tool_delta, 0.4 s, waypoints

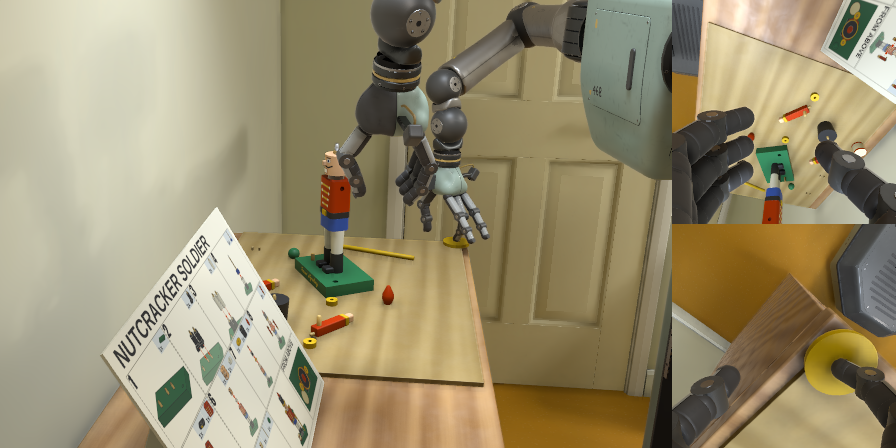R 241 562 1624, -1 100 -2, 64 -1 -77, 68, tips 0 -42 145, 23 102 129, 0 43 147, -23 102 129. L 68 288 1010, -5 97 24, -99 -1 -17, 45, tips 0 33 145, 23 -30 146, 0 -30 146, -23 -30 146. Base. Camera 590, 1 32 95, 100 -2 0

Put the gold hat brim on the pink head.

R506500496501500500499t500500500i500501500m500499500r500500500 L500500500500500500499t500499500i500500500m500500500r500500500 B500499500
